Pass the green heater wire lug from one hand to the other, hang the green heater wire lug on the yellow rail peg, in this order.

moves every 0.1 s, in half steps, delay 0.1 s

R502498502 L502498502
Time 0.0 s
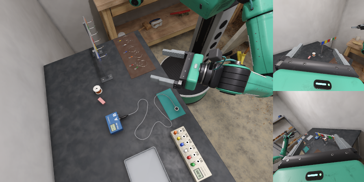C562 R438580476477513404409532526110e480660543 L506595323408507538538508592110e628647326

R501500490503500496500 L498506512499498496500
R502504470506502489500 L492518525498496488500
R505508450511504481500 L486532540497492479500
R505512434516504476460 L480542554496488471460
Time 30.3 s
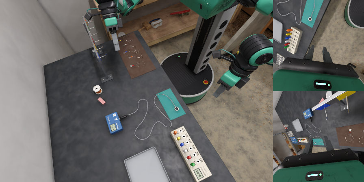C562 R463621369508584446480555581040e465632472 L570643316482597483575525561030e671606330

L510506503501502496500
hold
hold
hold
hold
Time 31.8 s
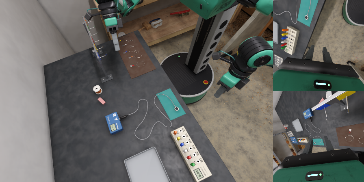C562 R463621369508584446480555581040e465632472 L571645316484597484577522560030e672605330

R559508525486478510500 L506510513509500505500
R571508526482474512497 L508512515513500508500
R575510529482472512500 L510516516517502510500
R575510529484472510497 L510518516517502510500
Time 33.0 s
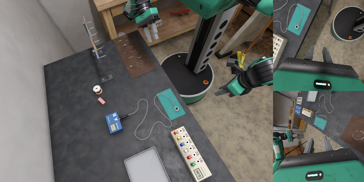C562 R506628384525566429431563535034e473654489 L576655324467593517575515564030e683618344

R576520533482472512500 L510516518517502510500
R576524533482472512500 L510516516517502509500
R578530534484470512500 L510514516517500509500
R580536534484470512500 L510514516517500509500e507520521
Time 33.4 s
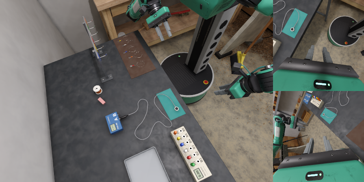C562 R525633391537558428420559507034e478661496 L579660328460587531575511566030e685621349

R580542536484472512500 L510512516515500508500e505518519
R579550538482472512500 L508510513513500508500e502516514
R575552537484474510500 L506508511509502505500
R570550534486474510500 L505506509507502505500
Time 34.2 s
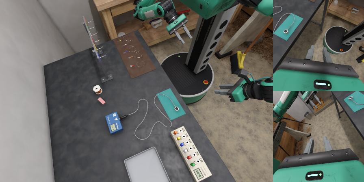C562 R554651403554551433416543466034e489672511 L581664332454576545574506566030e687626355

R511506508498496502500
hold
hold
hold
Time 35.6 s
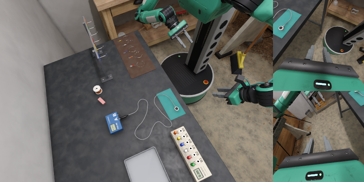C562 R558663405556550434418540460034e490680513 L582673332453575547574505567030e687634356

R502550502e503542507 L500550502e500540500
R502546502e501540504 L500544502e500538498
R500540502e500538500 L502538502e500538498
R499538504e498540498 L502536502e500540500
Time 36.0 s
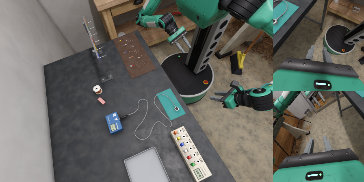C562 R558673405556550434418540460034e490689514 L582684332453575547574505567030e687643356

R499540504e500542500 L500538502e500542500
R502540502e500542500 L499540504e500542498
R502538502e500540498 L500536502e500540500
R500538502e500540498 L502536502e500538500
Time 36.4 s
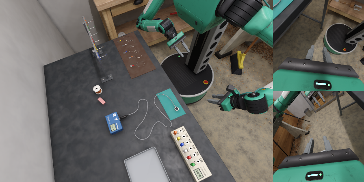C562 R558681405556550434418541460034e490698514 L582692332453575547574505567030e687652356

R500538502e498540498 L502536502e500540500
R500540502e498542498 L500540502e500542500
R502538502e500542498 L500538502e500542498
R502540502e500542500 L502540502e500540500
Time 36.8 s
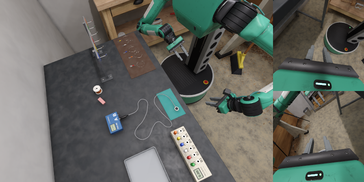C562 R558690405556550434418540460034e490707514 L582700332453575547574506567030e687661356

R502540502e500540500 L502538502e500540500
R500538502e500540500 L500538502e500540500
R500536502e500540498 L500536502e500540498
R500538502e498540498 L500538502e500540498
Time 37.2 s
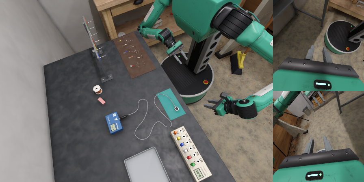C562 R558700405556550434418541460034e490716514 L582710332453575547574506567030e687670356

R502538502e498540498 L502536502e500540500
R502542502e500542500 L502540502e500540500
R500540502e500542500 L500540502e500542500
R500538502e500542498 L500538502e498542498
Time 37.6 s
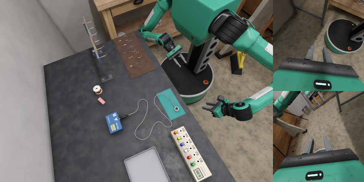C562 R558709405556550434418540460034e490725514 L582719333453575547574505567030e687678356

R500540502e500542500 L500540502e500542500
R502540502e500540500 L502540502e500540500
R502538502e500540500 L502538502e500540500
R500536502e498538498 L500534502e500538498
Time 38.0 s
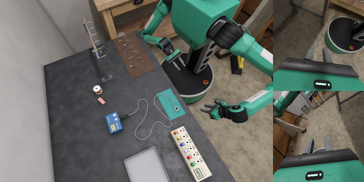C562 R558717405556550434418541460034e490734514 L582728333453575547574505567030e687688356

R500538502e498540500 L500536502e500540498
R500540502e500542500 L500540500e500540500
R502542502e502542500 L502542500e500542500
R500540502e500542500 L500540502e500542500
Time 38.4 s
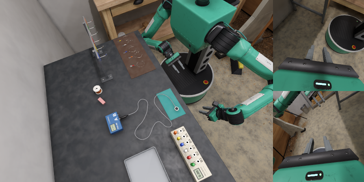C562 R558727405556550434418541460034e490743514 L582737332453575547574505567030e687696356

R500538502e498540498 L500538502e500542500
R500538502e498540498 L500536502e500540500
R502538500e500540498 L502536502e500540500
R502540500e500540500 L502538502e500540500
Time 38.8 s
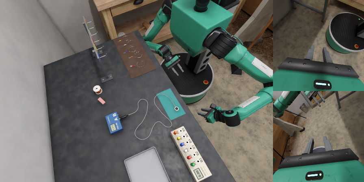C562 R558736405556550434418540460034e490752514 L582746333453575547574505567030e687705356

R500538502e500540500 L500538502e500540498
R500538502e500540500 L500536502e500540498
R500538502e500540500 L500538502e500540498
R500536502e500540498 L500536500e500540500
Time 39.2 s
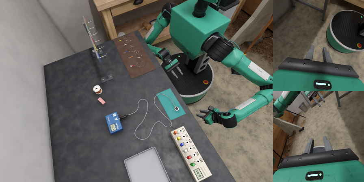C562 R558743405556550434418541460034e490761514 L582754333453575547574505567030e687714356

R502536502e498540498 L500534500e500540500
R502530502e497538493 L502530502e500540500
R500524502e497536492 L502526502e500536500
R500518500e499526494 L500518500e500526498
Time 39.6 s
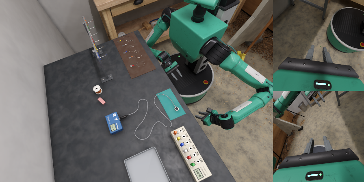C562 R558752406556550434418541460034e490769513 L582763333453575547574505567030e687723356

R500512500e500514498 L500510500e498514498
Re500504500 L500504502
R502502502
hold
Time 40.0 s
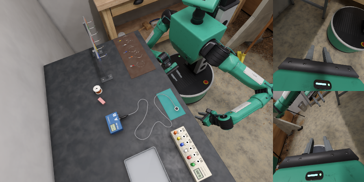C562 R558754405556550434418540460034e490773512 L582765333453575547574505567030e687727356

hold
hold
R500502502 L500502500
R500512502e498512500 L500512500e500512500
R500522502e498526498 L502522502e500526500
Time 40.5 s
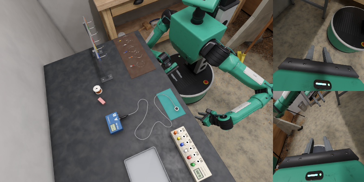C562 R558754405556550434418540460034e490773513 L582765332453575547574505567030e687727356

R500532500e498536498 L502532502e500536500
R500540500e502540502 L500540502e500538500
R500550502e503542507 L500550502e500540500
R500548502e501542506 L500546500e500540500
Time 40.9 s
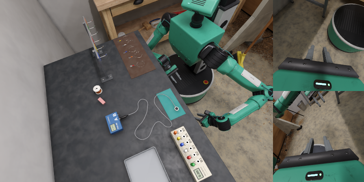C562 R558762405556550434418540460034e490780513 L582772333453575547574505567030e687734356

R502544502e502542502 L502540500e500540500
R502540502e500540500 L500538502e500540500
R500540502e500540500 L500540502e500540500
R500538500e500540498 L500536502e500540500
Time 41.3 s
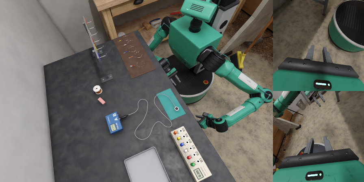C562 R558773406556550434418540460034e490789514 L582784333453575547574505567030e687743356

R500538500e500540498 L502538502e500540500
R500536502e498540498 L500536500e500540500
R500538502e500540500 L500538500e500540500
R500538500e500540500 L500536502e500540500
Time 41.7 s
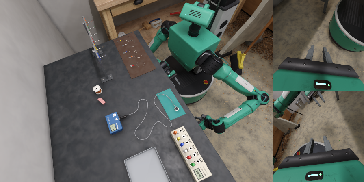C562 R558782405556550434418540460034e490798514 L582792332453575547574506567030e687751356

R500538500e500540500 L500538502e500540500
R502538502e500540500 L500538500e500540500
R502538502e500540500 L502538500e500538500
R500536502e498538498 L502534502e500538500
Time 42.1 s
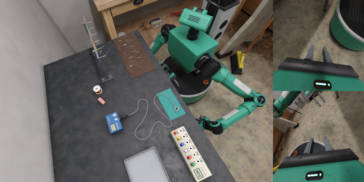C562 R558790406556550434418540460034e490807514 L582801332453575547574506567030e687760356

R500536500e498540498 L500534502e500540500
R500540500e500540500 L500538500e500540498
R500540500e500540500 L500540500e500540500
R500536502e498540498 L500534500e500540500
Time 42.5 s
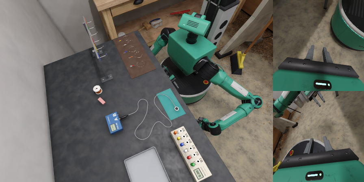C562 R558799405556550434418540460034e490815514 L582810333453575547574505567030e687769356

R500526502e497538492 L500526500e500540500
R500516502e497526492 L500516502e500528500
hold
hold
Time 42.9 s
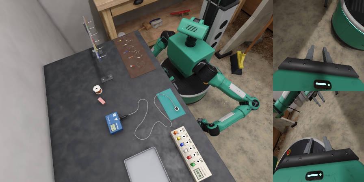C562 R558804406556550434418541461034e490823513 L582815333453575547574506567030e687777356

hold
hold
hold
R500506474507502495500
R498512447516504490500
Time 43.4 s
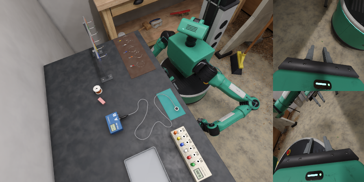C562 R558804406556550434418540460034e490823513 L582815333453575547574505567030e687777356

R494516430520506487500
R493522422522506487500
R493532422520502491500
R492542428515500494500
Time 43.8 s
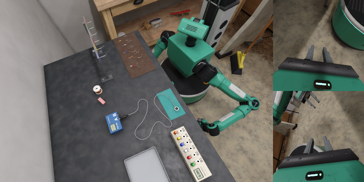C562 R557808391559554439421553470034e492823499 L582815333453575547574505567030e687777356

R494556443506494501500
R494568455497488506500
R493576465490486511500
R492582471486484512500
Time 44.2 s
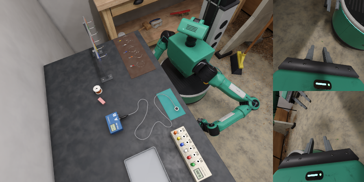C562 R555820378562557446422555469034e493822490 L582815333453575547574505567030e687777356

R494584475484482512500
R494582475486480514500
R494582475486480514500
R495580477486482514500
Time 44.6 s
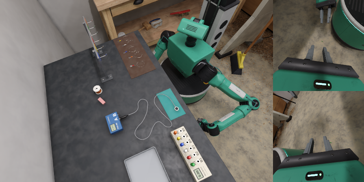C562 R554839371564557449423544453034e495822488 L582815333453575547574505567030e687777356

R501572482486482514500
R506562485486480514500
R509554491488480514500
R513546494490482515500
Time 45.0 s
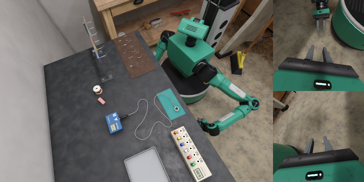C562 R554855367565559452428530438034e498822484 L582815333453575547574505567030e687777356

R515540496492482515500
R516536498492482515500
R518532501492482515500
R518530503492484515500
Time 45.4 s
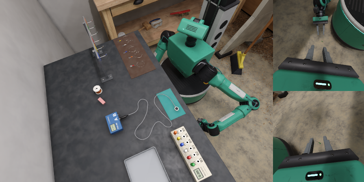C562 R557865366565563457435518427034e500822479 L582815333453575547574505567030e687777356

R518528503492484515500
R518528503494484513500e503492480
R518528503494484513500e494484475
R516524500494486511500e497486477
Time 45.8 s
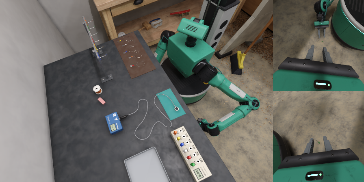C562 R561871366564567461442508419034e501821475 L582815333453575547574505567030e687777356

R512516502495488509500
R506512501497492506500
hold
R502500500
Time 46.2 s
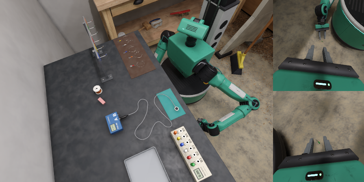C562 R564876367562570465450501413034e501819472 L582815333453575547574505567030e687777356

R502498500500500502500
hold
hold
hold
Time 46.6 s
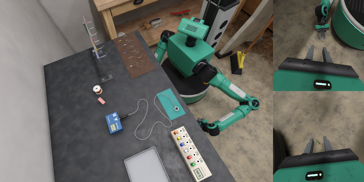C562 R564877367561571465451500413034e501819472 L582815333453575547574505567030e687777356

hold
hold
hold
R498498498
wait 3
Re494496497
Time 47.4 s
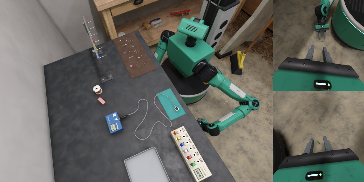C562 R564876366561571465451500413034e501819471 L582815333453575547574505567030e687777356

Re483486491
Re476478486
R500506502498500500497e482480487
R504524501
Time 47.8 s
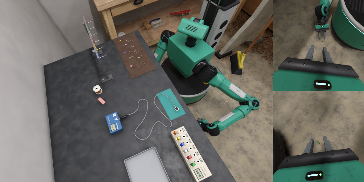C562 R564876366561571465450500413034e498816470 L582815333453575547574505567030e687777356

R504540501
R506544501500498500497
R504538501
R502528500500500500497e511504494
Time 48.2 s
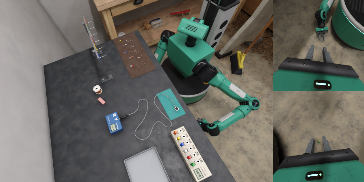C562 R565885366562571465451500413028e501817468 L582815333453575547574505567030e687777356

R500520500e503498492
R498514500500500500497e499494492
R500506500e499494492
R500502500500500500497e499496496
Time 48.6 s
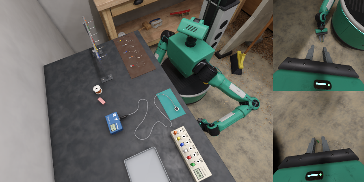C562 R565890366562570465451500413022e503817467 L582815333453575547574505567030e687777356

R500502500
hold
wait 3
R500500500
R502500502500500502497
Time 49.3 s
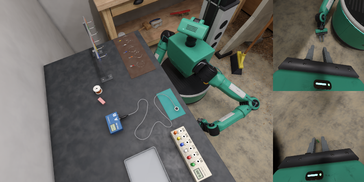C562 R565890366562570465451500413019e502816466 L582815333453575547574505567030e687777356

R502500502500500502497
R502500500500500500497
hold
R500500500498500500497
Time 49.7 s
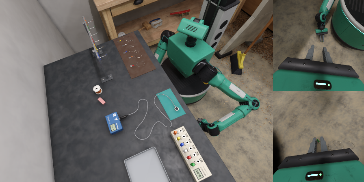C562 R565890367562571466451500413014e502816466 L582815333453575547574505567030e687777356

hold
R500500500500502500497
hold
R500500500500500500497
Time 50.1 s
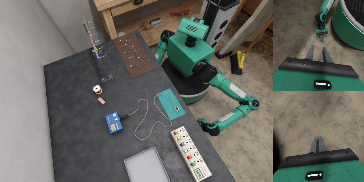C562 R565890367562570465451500413006e502816467 L582815333453575547574505567030e687777356

hold
hold
hold
hold
R500500500500500502506
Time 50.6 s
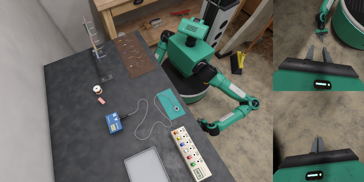C562 R565890367562570465451500413003e502816467 L582815333453575547574505567030e687777356

R500492500
R498480502
R496470501
R495466503
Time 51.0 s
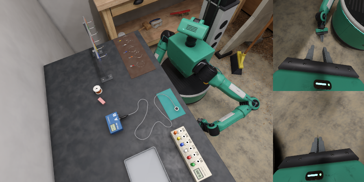C562 R565887367561571465451500413003e501816467 L582815333453575547574505567030e687777356

R496468501
R498476502
R498484502
hold
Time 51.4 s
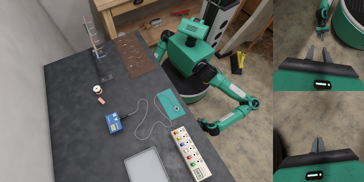C562 R566881367562570465451500413003e497814467 L582815333453575547574506567030e687777356

hold
hold
Re501502504
Re512514512
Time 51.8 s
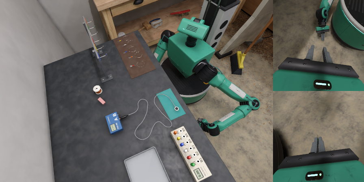C562 R566881367562570465451500413003e497814467 L582815333453575547574505567030e688777356

Re521526519
R504498501 L504498501
Re510510503
R502498498
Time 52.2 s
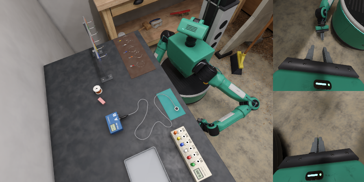C562 R564881367562571465451500413003e499817470 L582815333453575547574505567030e687777356

hold
R500498500
hold
R498496500498502498500
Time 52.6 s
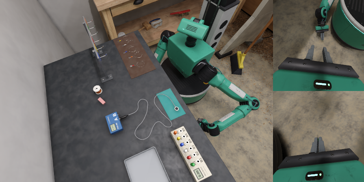C562 R564881367562571465451500413003e500818470 L582815333453575547574505567030e687777356

R490490497495508493500
R483486493492514489500
R479482493490520486500 L500498502
R479478491488522484500
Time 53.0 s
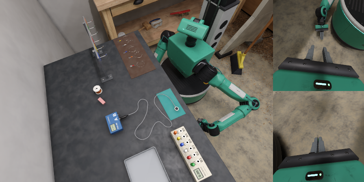C562 R562880366563567459446500416003e500819474 L582815332453575547574505567030e687777356

R477476491488522482500
R479470493490522482500
R477462495492524483500
R480450495495524481500
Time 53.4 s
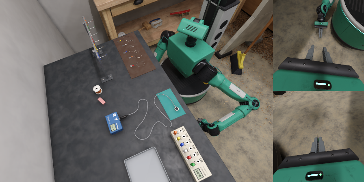C562 R557873365562554443431502427003e500823482 L582815333453575547574505567030e687777356

R480438499501522482500
R486428502505520480500
R485418504507520481500
R487416506509518481500
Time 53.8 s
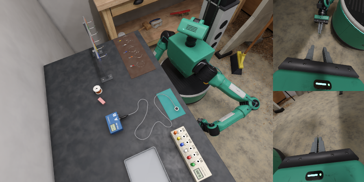C562 R553860364558546433421513440003e497824489 L582815333453575547574505567030e687777356

R487412506511518481500
R489414506511518479500
R489412506511520479500
R490414511509518481500
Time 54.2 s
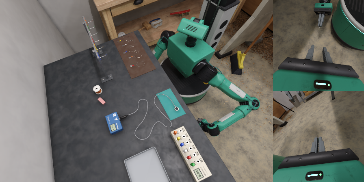C562 R550841366555543429417530454003e494823493 L582815333453575547574505567030e687777356

R495416518506514485500
R504422529506512487500
R516432543501508492500
R525440554
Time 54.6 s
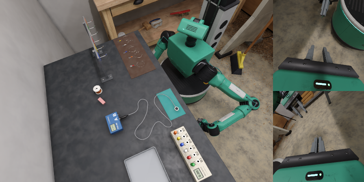C562 R550823371552541425416541465003e495824497 L582815333453575547574505567030e687777356

R532450561496498499500
R534458561494496501500
R530464555493496503500
R524472544495496503500
